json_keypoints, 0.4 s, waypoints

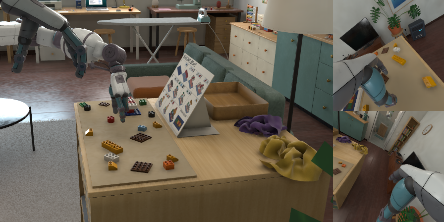R 632 -366 485, -1 -1 -100, 100 0 -1, 119, tips 21 -14 152, 30 130 154, 6 130 155. L 694 372 98, 0 2 -100, -41 91 1, 50, tips 22 -10 153, 21 -106 154, 9 -54 93. Base. Camera 909 -1314 736, -1 94 -35, 100 2 2
{"right": {"points": [632.8, -365.2, 605.5, 562.2, -366.2, 486.2, 701.2, -365.6, 484.8], "thumb": [21.3, -13.6, 151.9], "index": [29.9, 129.6, 153.6], "middle": [5.7, 130.3, 154.5]}, "left": {"points": [693.4, 370.0, 218.0, 679.4, 404.0, 98.5, 708.5, 340.1, 97.5], "thumb": [21.7, -9.8, 153.0], "index": [21.4, -106.4, 154.5], "middle": [8.6, -54.3, 92.8]}, "base": [0.0, 0.0, 0.000]}

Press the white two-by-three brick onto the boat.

{"right": {"points": [632.8, -365.7, 605.8, 562.3, -366.5, 486.4, 701.3, -365.9, 485.1], "thumb": [21.2, -13.5, 151.9]}, "left": {"points": [697.1, 249.4, 216.3, 700.9, 285.6, 96.6, 694.1, 215.9, 95.9], "thumb": [21.7, -10.2, 153.0], "index": [21.4, -106.2, 154.5], "middle": [8.6, -54.3, 92.3]}, "base": [-0.1, -0.1, 0.000]}
